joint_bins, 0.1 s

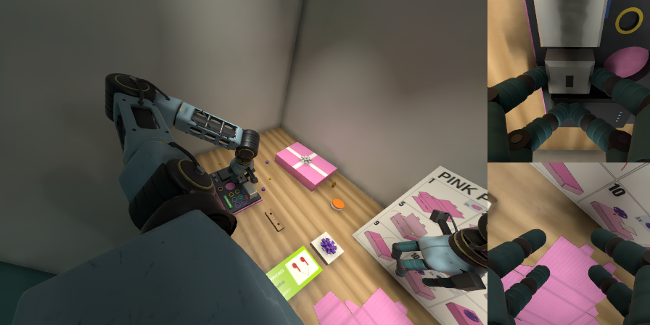R joints 82 24 -82 92 -97 94 -64, 478 -56 116, 0 0 -100, 65 -76 0, 36, tips 19 -26 131, 19 26 131, -19 26 131, -19 -26 131. L joints 39 105 -66 132 65 -72 38, 296 454 40, 1 30 -96, -100 1 -1, 30, tips 18 24 130, 19 -23 131, -19 -5 131, -19 6 130. Torso joints 642. Base. Head 60 46. Camera 93 71 564, 35 60 -72, 86 -51 0

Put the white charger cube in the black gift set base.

128 128 128 128 128 128 128 82 128 128 128 128 128 128 128 128 128 128 128 128 128 128 128 128 128 128 128 36 128 133 129 128 120 131 128 121 132 128 135 132 128 128 128 128 128 128
